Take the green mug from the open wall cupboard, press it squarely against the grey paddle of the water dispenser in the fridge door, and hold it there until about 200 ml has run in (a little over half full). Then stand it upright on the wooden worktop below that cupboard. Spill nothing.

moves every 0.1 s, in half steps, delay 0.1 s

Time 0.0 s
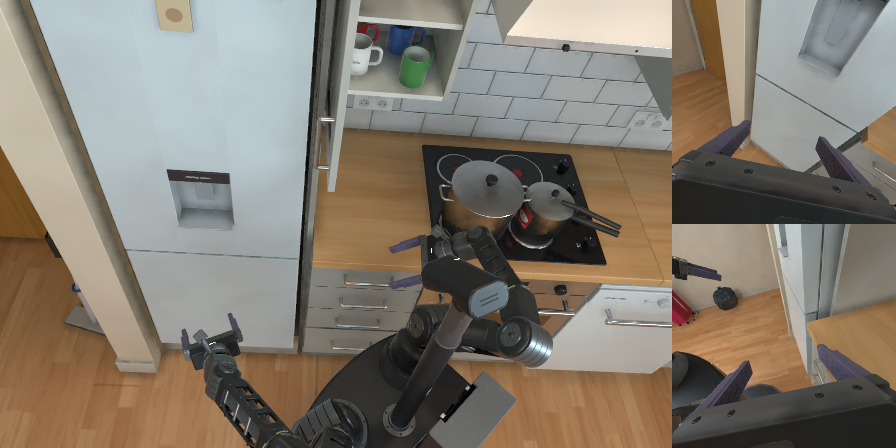C553 R568837464422563505506500600110e626772379 L445837414473557577592493538110e517769303

hold
R498498504
R497492514504502502500
R495484531512504504500
R492472552520504505500e523506507
R487456570527506509500e531510513
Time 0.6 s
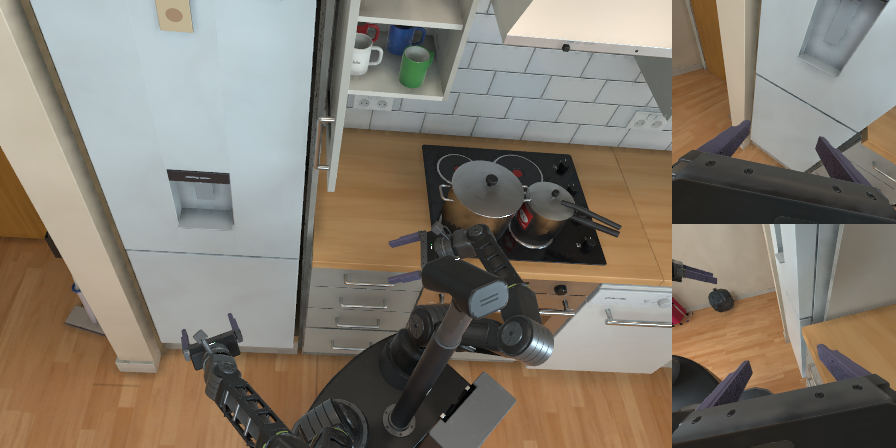C553 R567833470421560511508492599110e629773381 L445837414473557577592493538110e517769303

R485438589534510513500e534512517
R484418604539516515500e541514521
R484398613543518517500e545516527
R486378618546522521500e547518535
R491358621547526526500e549522540
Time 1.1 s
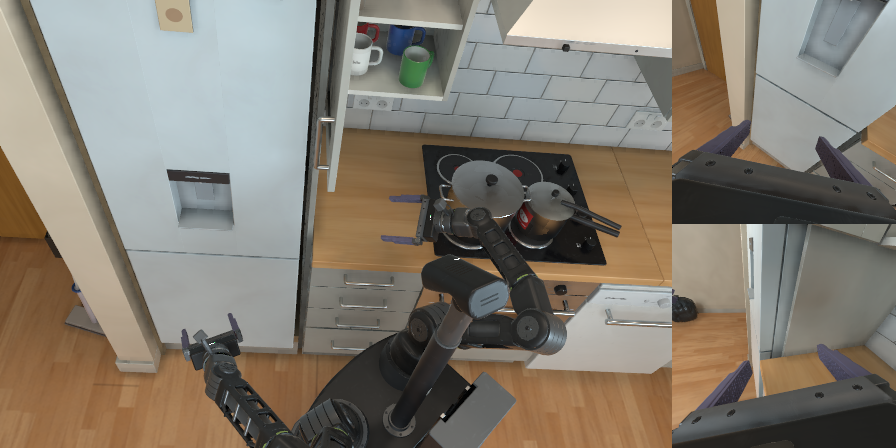C553 R563809499418539541525459588110e640776389 L445837414473557577592493538110e517769303

R501340619546530530500e549524549
R512328614541532534500
R523324606538536537500
R537328599532540539500
R549340590523540538500
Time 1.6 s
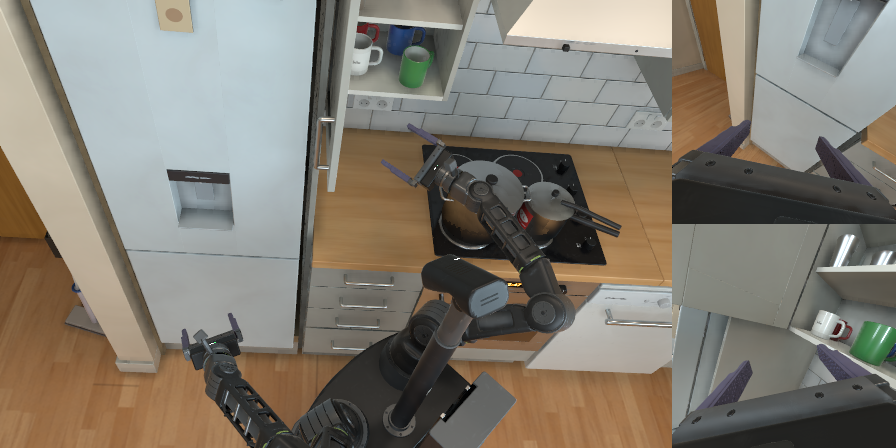C553 R565767527428498569558445559110e649779402 L445837414473557577592493538110e517769303

R557360578514540538500
R562384569505540538500e525528584
R563410563495536538500e519526588
R557438556486532533500e508522587
R546464547479528528500e499518582
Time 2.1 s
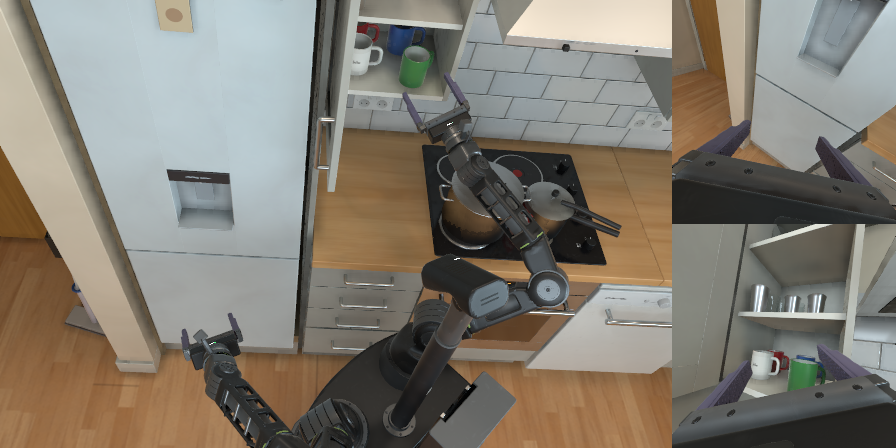C553 R582734548464476590591471529110e655785427 L445837414473557577592493538110e517769303

R532486539474524525500e491514576
R521502529471520521500e485508566
R512516520470514516500e480504557
R501524512469508509500e479502550
R493526505470504505500e478498543
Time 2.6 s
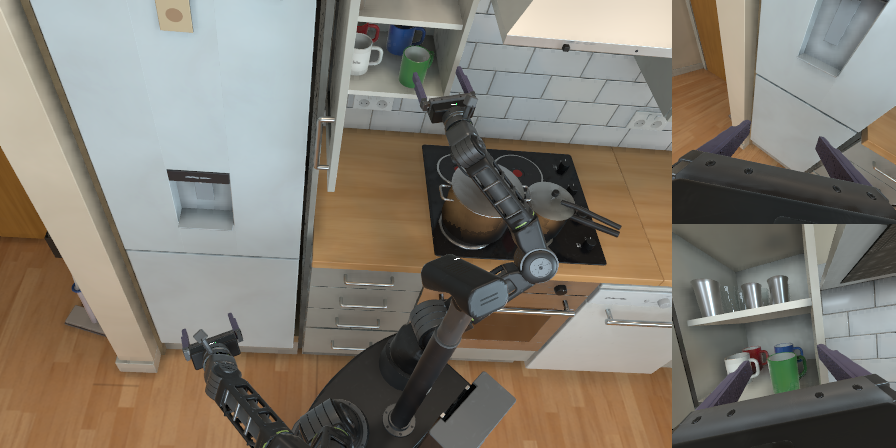C553 R588735556480495598598492519110e652787442 L445837414473557577592493538110e517769303

R489526499475504505500e480498535
R487524496479502503500e484498528 L500500500
R487520494481500502500e485498521
R492514494488500501500e488498514
R496506496493500501500
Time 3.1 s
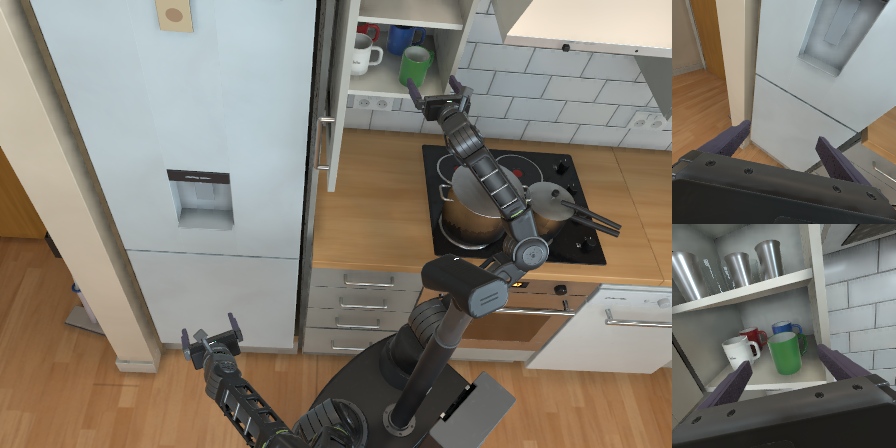C553 R584742555482516597598500519110e647787452 L445837414473557577592493538110e517769303

hold
hold
hold
hold
hold
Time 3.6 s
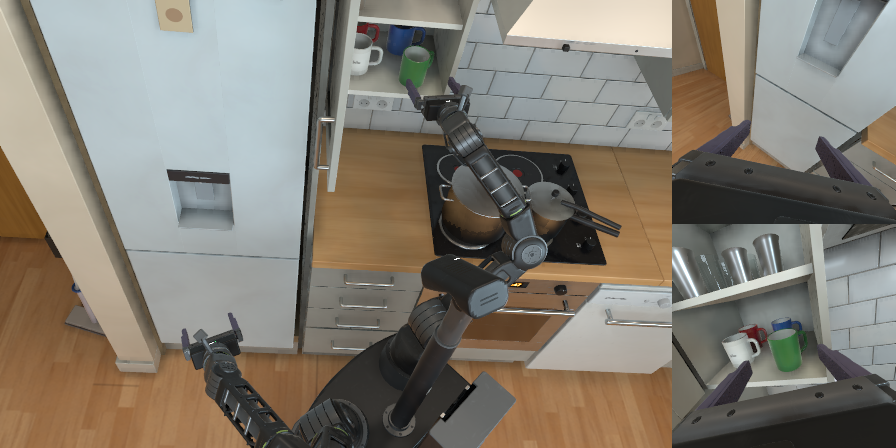C553 R584742555482518597598500519110e646787452 L445837414473557577592493538110e517769303

R499498497
hold
hold
R500500500500500500480
R498504508498498499500
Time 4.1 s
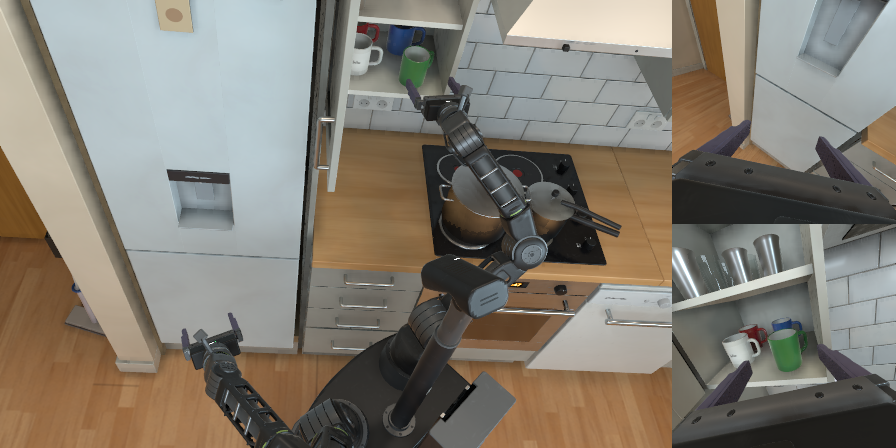C553 R584742555482518597598500519110e646787452 L445837414473557577592493538110e517769303

R495508520
R493516532496498498500
R494522544492498498500
R494522548492498498500
R492522543494498499500
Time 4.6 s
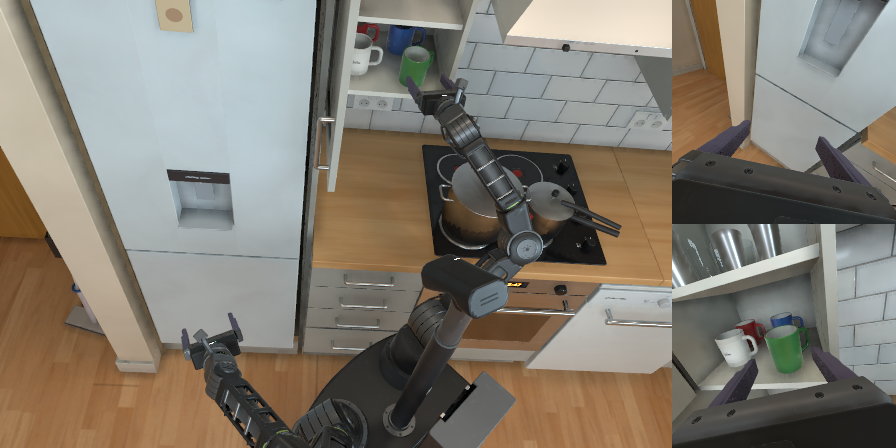C553 R583747565480523595598500521090e643785456 L445837414472557577592493538110e517769303

R493516532496498498500
R496510521496498498500
R500504509
hold
hold
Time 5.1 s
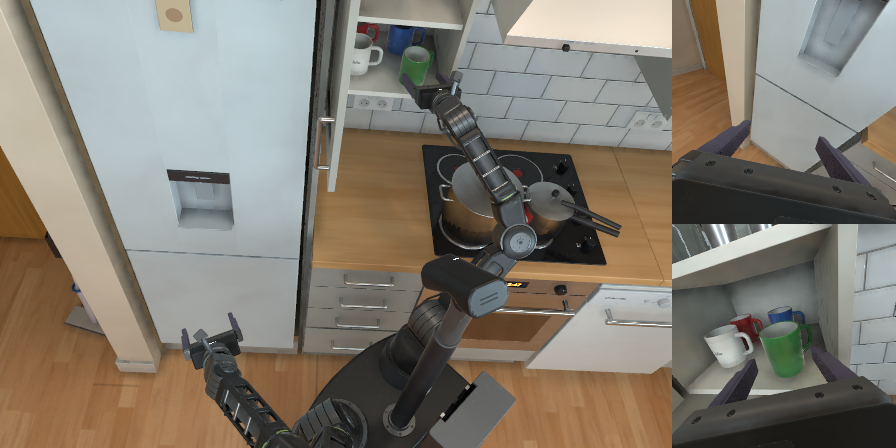C553 R582749571479526594598500522090e640785458 L445837414473557577592493538110e517769303

R499498497
R498498499
R496502512500498500500
R495506524
R491508536498498499500e481504524
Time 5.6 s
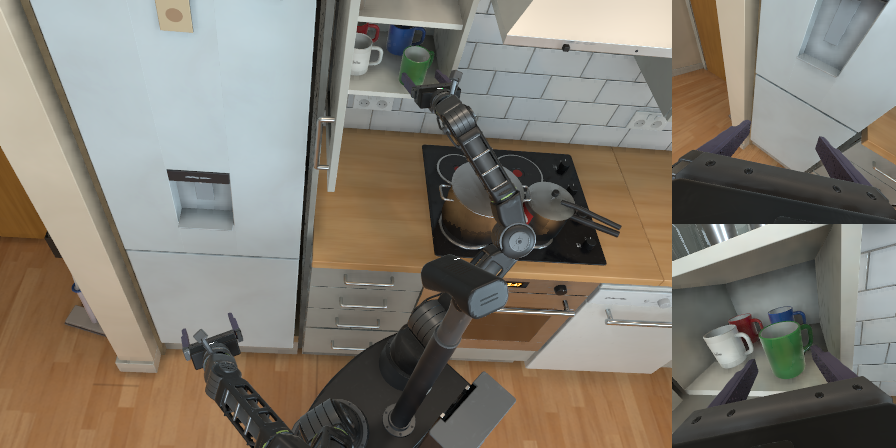C553 R581750574478526594597500523090e639785459 L445837414473557577592493538110e517769303

R488510541498496499500
R492510538
R494506530500498500500
R494502526
R493500523
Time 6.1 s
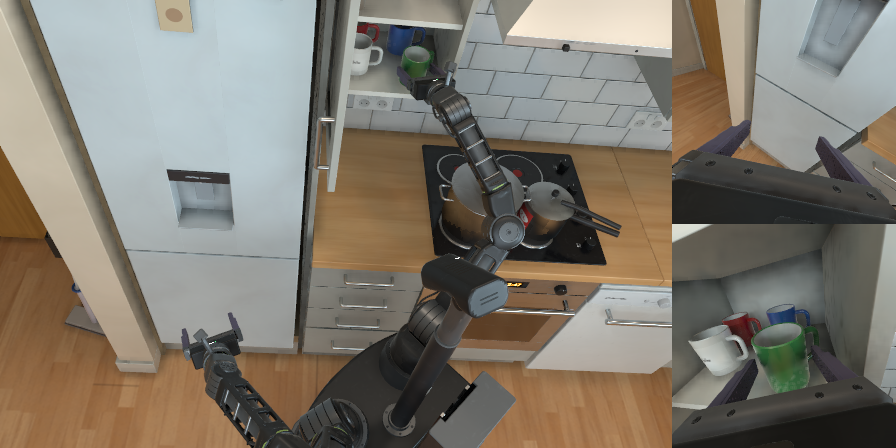C553 R579753584476528593597499525090e633785466 L445837414473557577592493538110e517769303

R494500521
R494500517
R497500510
hold
hold
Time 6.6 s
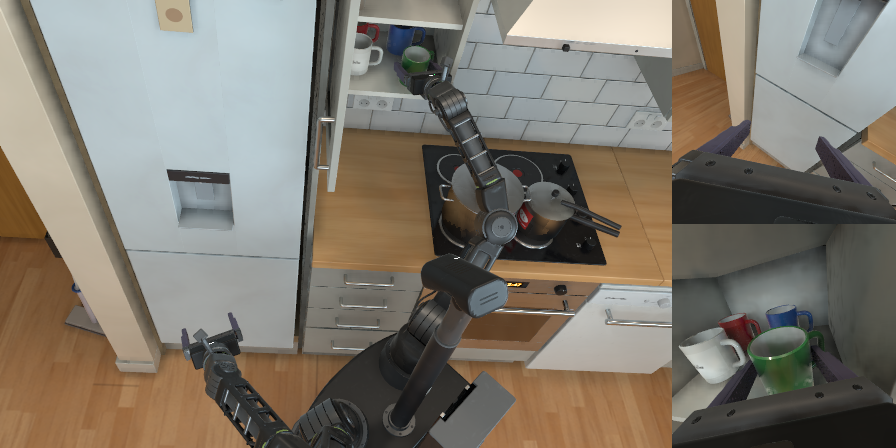C553 R578753588476528593597499525090e630786468 L445837414473557577592493538110e517769303

hold
hold
R499498497500500500460
R499498497500500500460
R499496497500500500460
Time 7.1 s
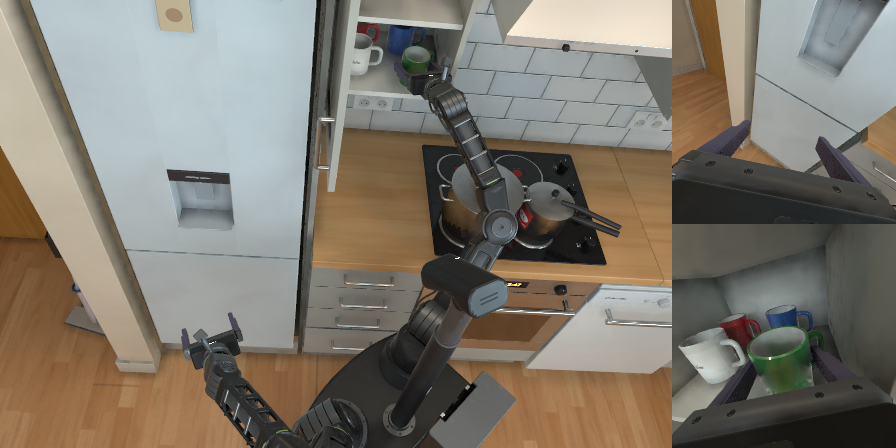C553 R578753588476527593597499525090e630786468 L445837414473557577592493538110e517769303

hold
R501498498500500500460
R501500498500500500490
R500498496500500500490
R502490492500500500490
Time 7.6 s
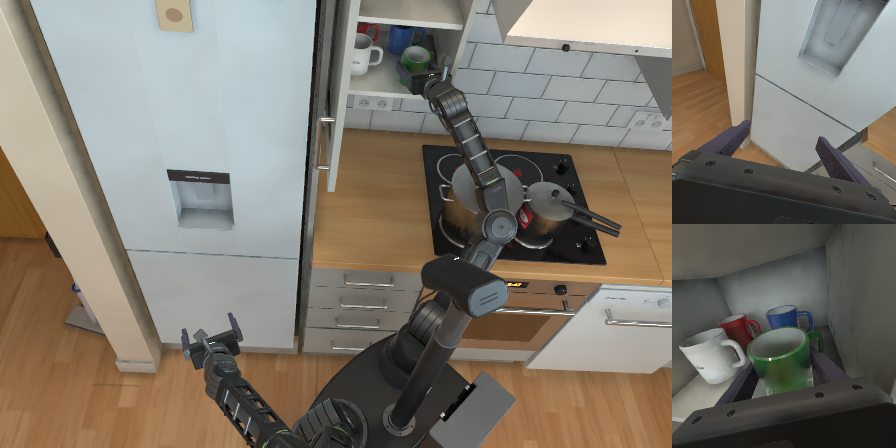C553 R578753588476528593597499525078e630785468 L445837414473557577592493538110e517769303

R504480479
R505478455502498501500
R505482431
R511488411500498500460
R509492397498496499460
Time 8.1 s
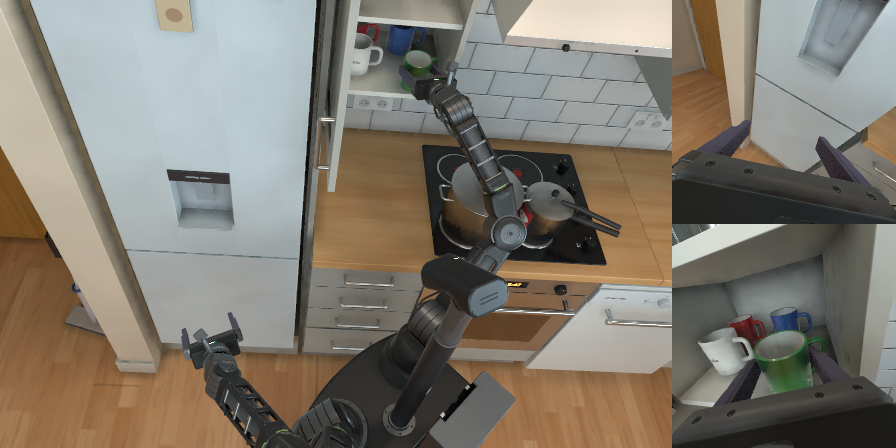C553 R579749577475527593597500526080e635784463 L445837414473557577592493538110e517769303

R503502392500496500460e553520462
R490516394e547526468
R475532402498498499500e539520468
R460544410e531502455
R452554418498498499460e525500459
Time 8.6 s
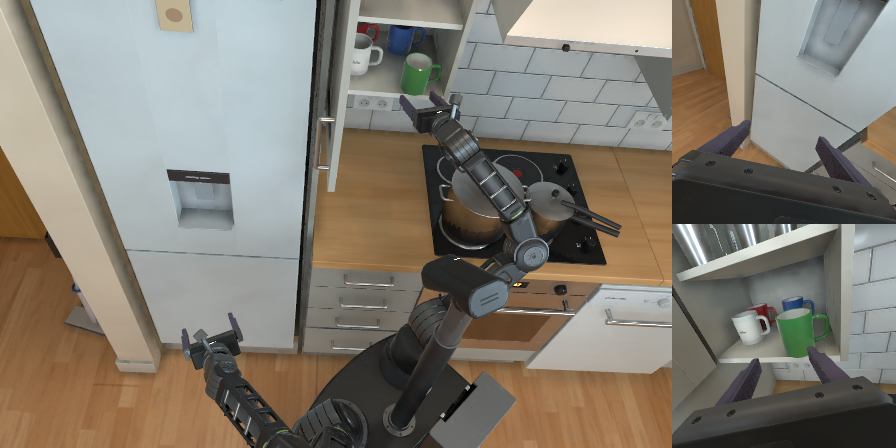C553 R575755546473526593596499528069e650789449 L445837414473557577592493538110e517769303

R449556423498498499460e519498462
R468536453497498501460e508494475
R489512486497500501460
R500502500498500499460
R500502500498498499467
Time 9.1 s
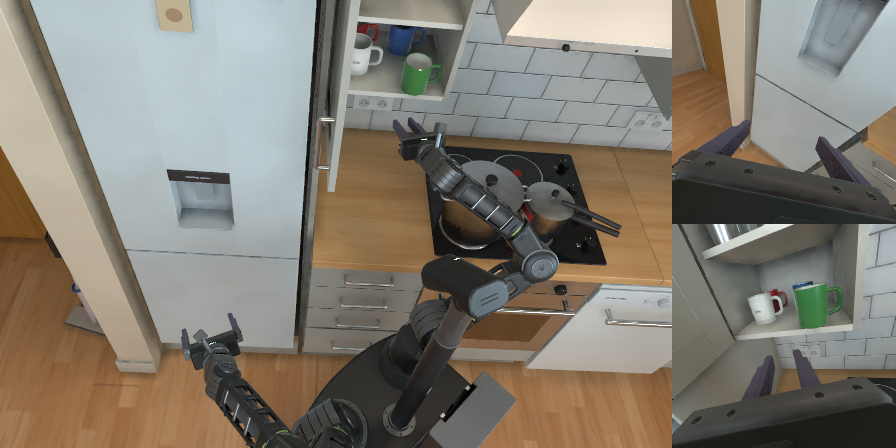C553 R568763536473527592596500529024e653788444 L445837414473557577592493538110e517768303

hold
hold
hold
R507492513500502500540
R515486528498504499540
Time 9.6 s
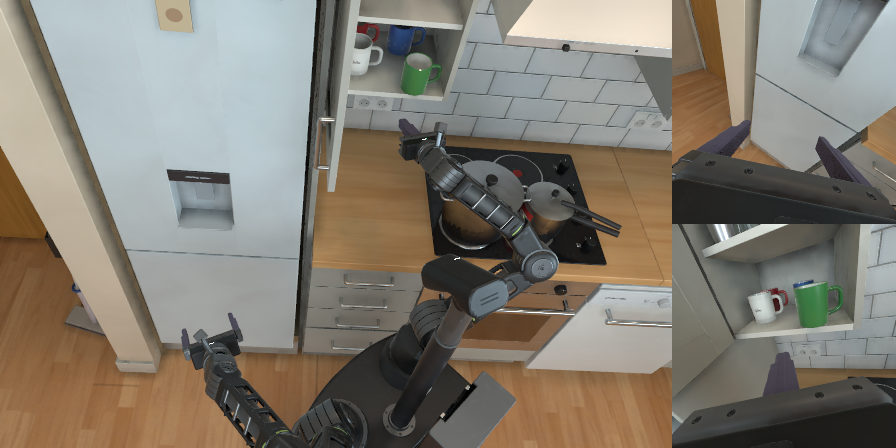C553 R569762537472527592596500529000e652788444 L445837414473557577592493538110e517768303

R524480541496504500540
R529476550496506500540
R530474556496506498540
R532474556496506498540e476482517
R532472556496506498540e473482518
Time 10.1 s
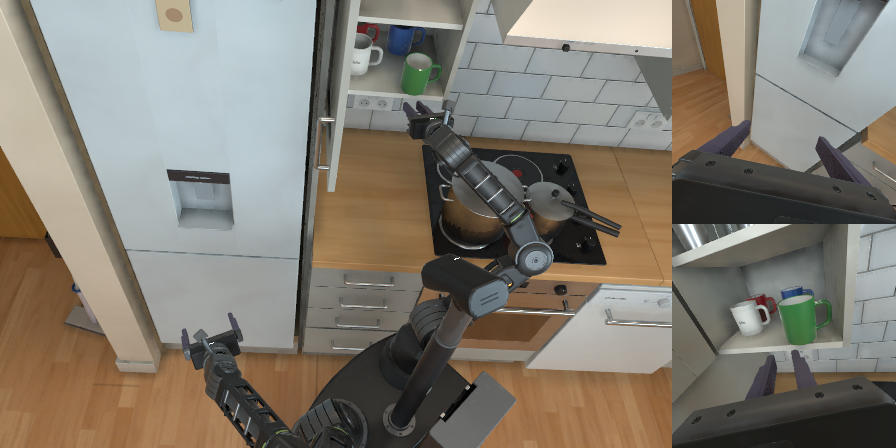C553 R577756551477532592597500524036e647783447 L445837414472557577592493538110e517768303

R529474553498506499540e471480517
R524478541498506499540
R515484528498504499536
R507490513
hold
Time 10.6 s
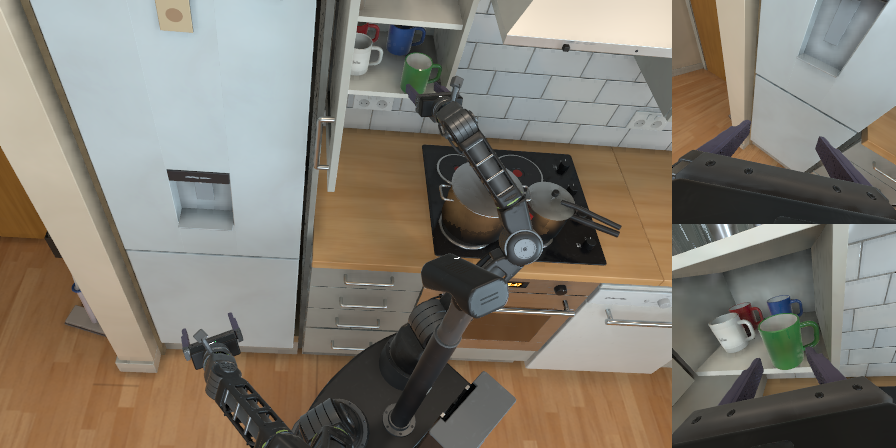C553 R582751562481535592598500520081e641779450 L445837414473557577592493538110e517768303

hold
R501500498
hold
hold
R498500513
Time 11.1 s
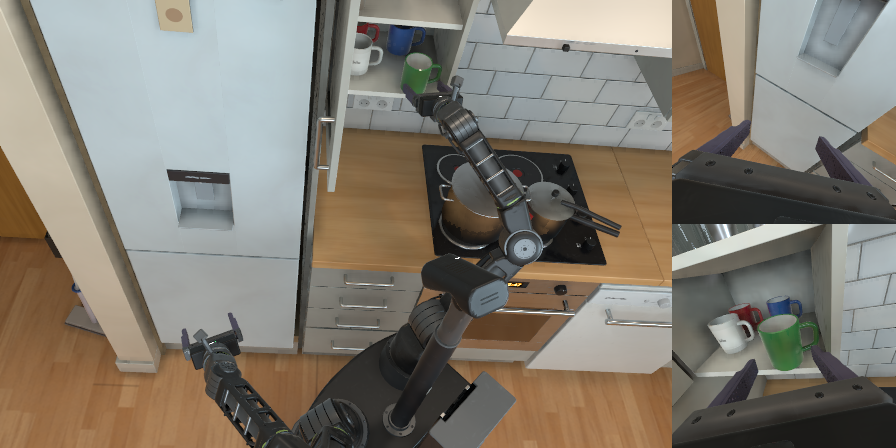C553 R582751562481534592598500520090e641779450 L445837414473557577592493538110e517768303

R495502527
R492504538
R489504544
R491502540
R493500532
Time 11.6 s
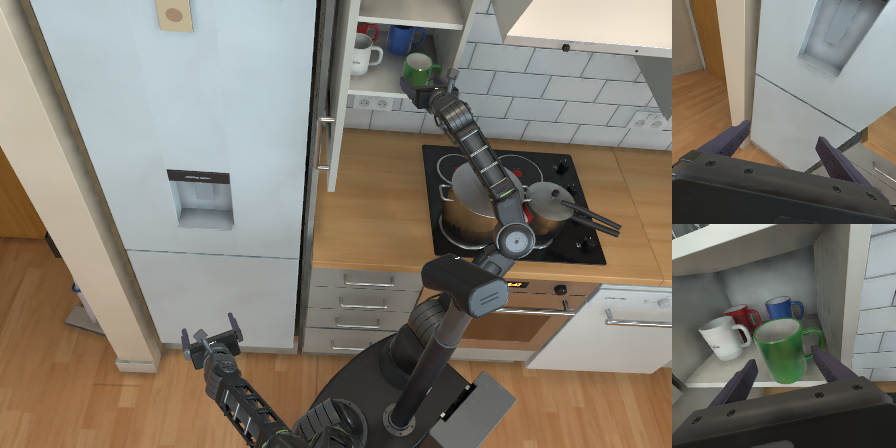C553 R580753572481535592598500520090e635777454 L445837414473557577592493538110e517768303

R495500529
R494502526
R494502521
R496500518
R499498511
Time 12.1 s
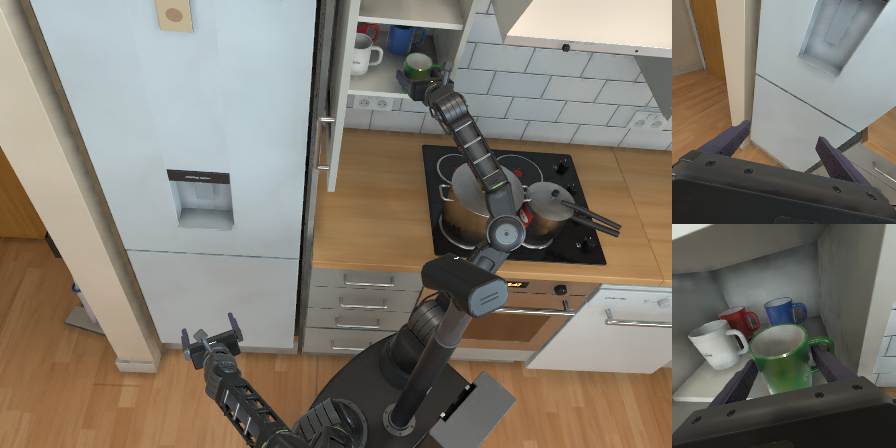C553 R579753579481535592598500520090e630776457 L445837414473557577592493538110e517768303

hold
hold
hold
R499498497500500500460
R499498497500500500460
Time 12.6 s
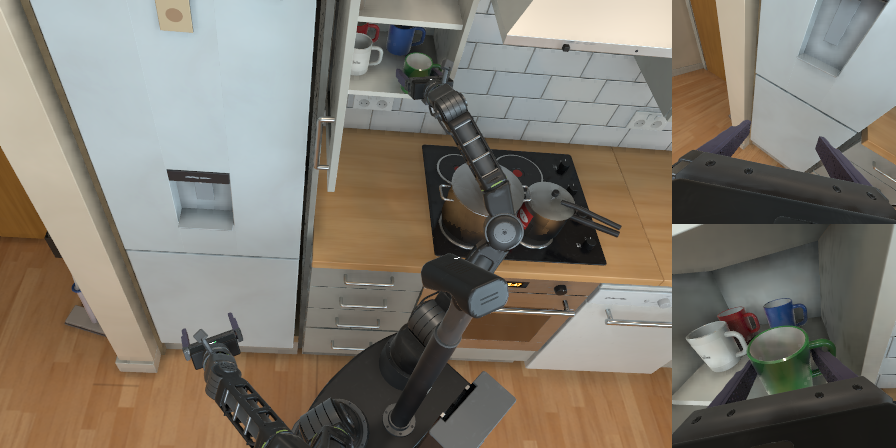C553 R579753580481534592598500520090e630776457 L445837414473557577592493538110e517768303

R501498498500500500460
hold
hold
R499498497502500501460
R499500497502500501490
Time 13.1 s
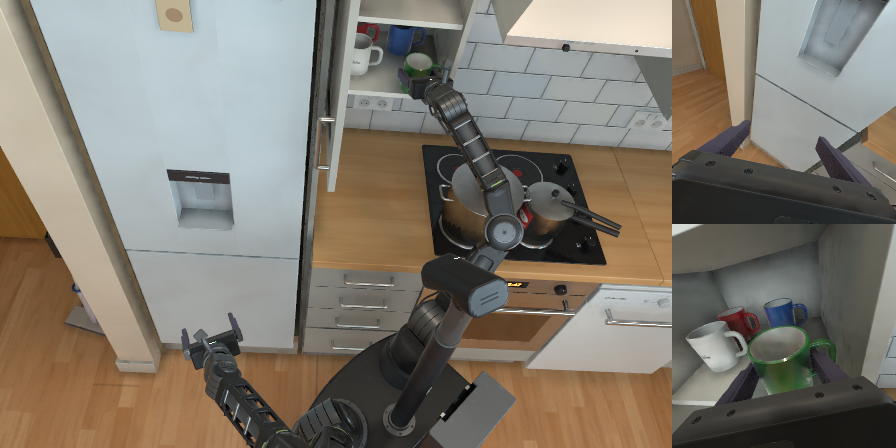C553 R579753580481534592598500520078e630776457 L445837414473557577592493538110e517768303

R499500497500500500490
R498498499500500500490
R498492499
R499484497
R500480496
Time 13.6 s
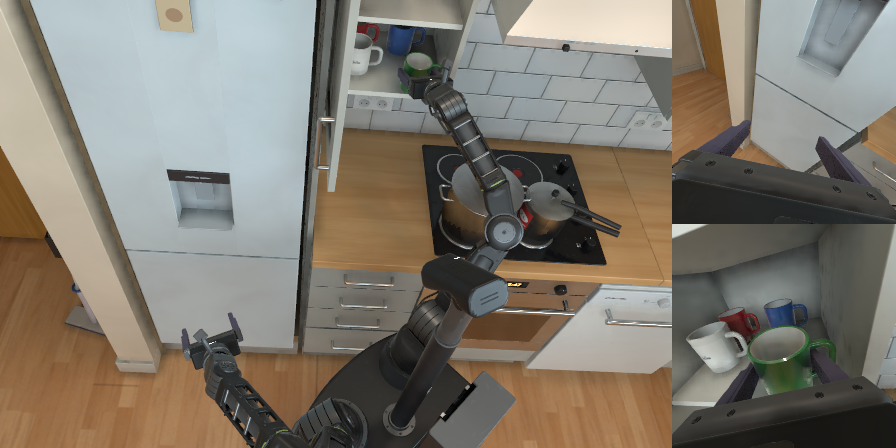C553 R579752580481534592598500520078e629775458 L445837414473557577592493538110e517768303

R500482496500500500500
R499486497
hold
hold
hold
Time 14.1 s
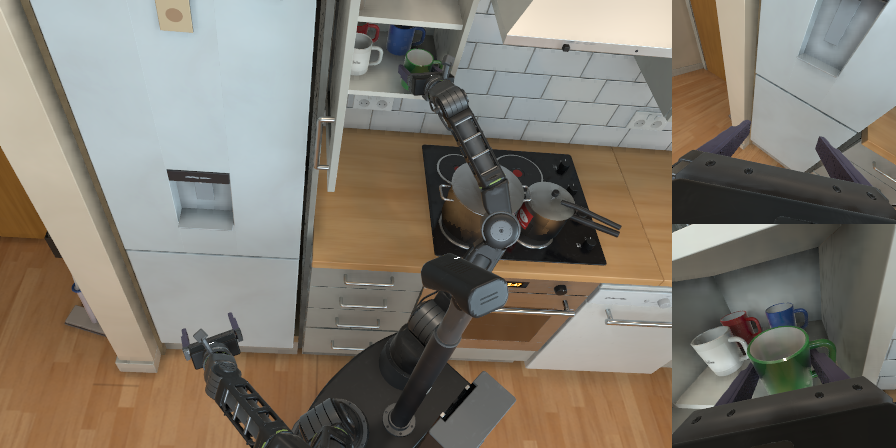C553 R579750580481534592598500520078e628775458 L445837414473557577592493538110e517768303

hold
R502496483500498500500
R503496468500496500500
R504496444500492500500
R501494422500488500500
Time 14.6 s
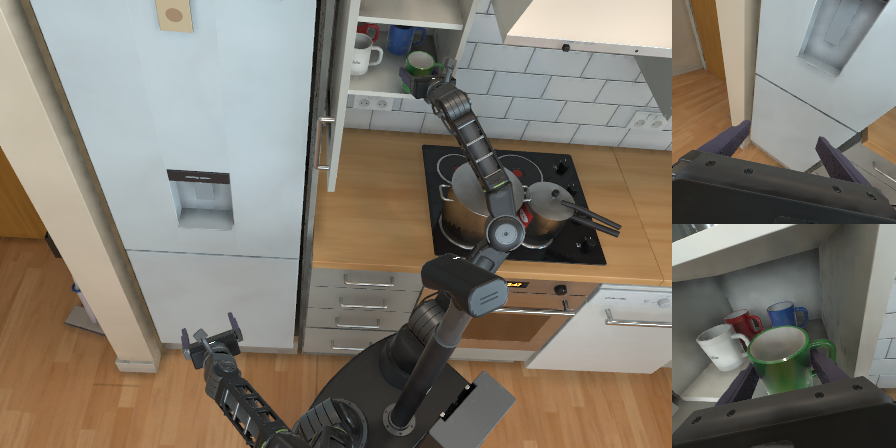C553 R579750573478534591597500523078e633776455 L445837414473557577592493538110e517768303

R497500404500488500500e560530474
R486510394500488500500
R473524397500492500500
R462536402498496499500
R455542406498496499500
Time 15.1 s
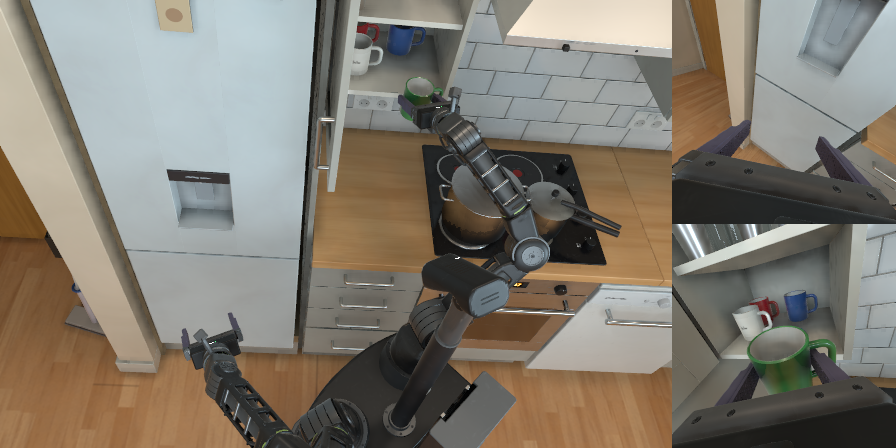C553 R574755546471533590595500531078e648783446 L445837414473557577592493538110e517768303

R454544410e522506464
R452544413e515500465
R448546411498498499500e510494462
R445548414498496499500e505490462
R443548418
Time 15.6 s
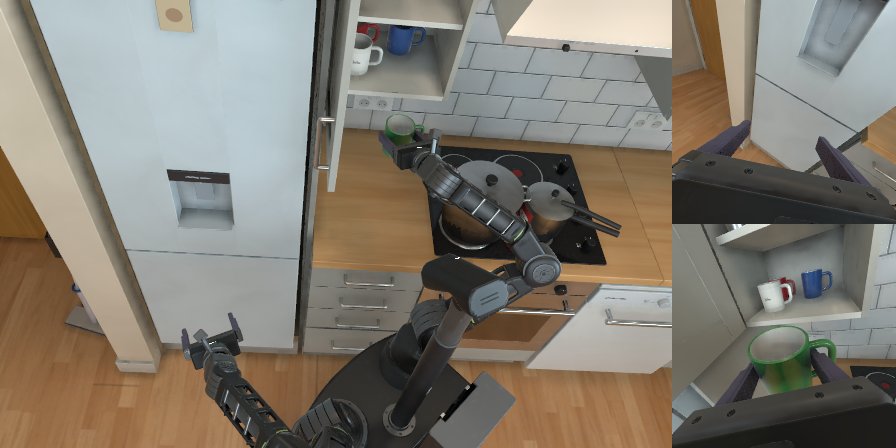C553 R560767522469534589594500533078e652783436 L445837414473557577592493538110e517768303

R441548421e492482476
R438548424500498500500e484474474
R431550427500496500500
R430550429
R429548433498498499500e459466520
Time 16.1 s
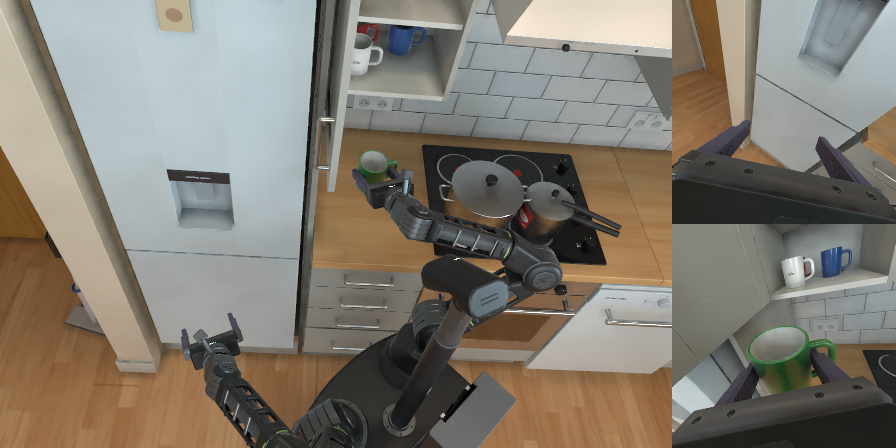C553 R542781501467533588594500535078e647776432 L445837414473557577592493538110e517768303

R427548436498498499500e449462521
R423548439500496500500e438456512
R421546443e428452509
R419544448
R413544454500496500500
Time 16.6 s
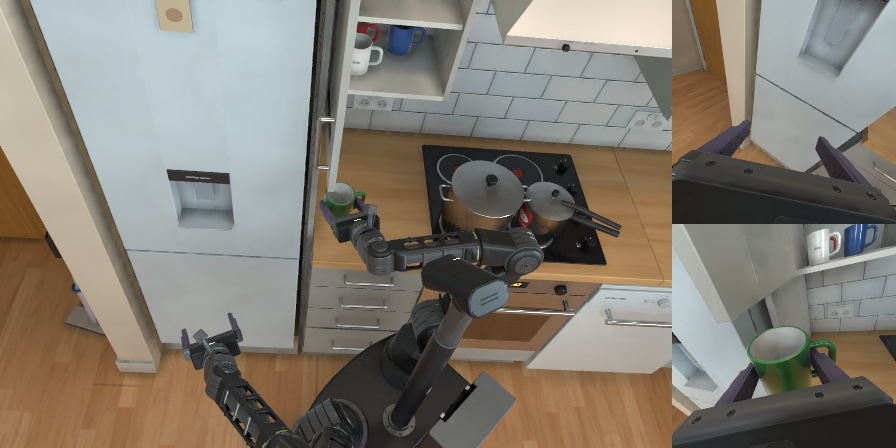C553 R521795485466534588593500536078e627764435 L445837414472557577592493538110e517768303

R407542462
R404536468500496500500
R402534477
R400530486500496500500
R398526494
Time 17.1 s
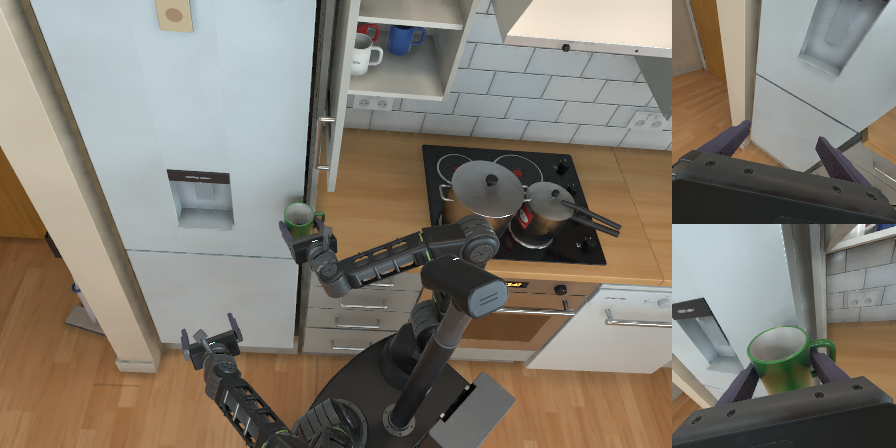C553 R493806477464534587592500538078e596756435 L445837414472557577592493538110e517768303

R397524500500496500500
R396520506
R397518509501496503500
R397518509
R397518509502496501500
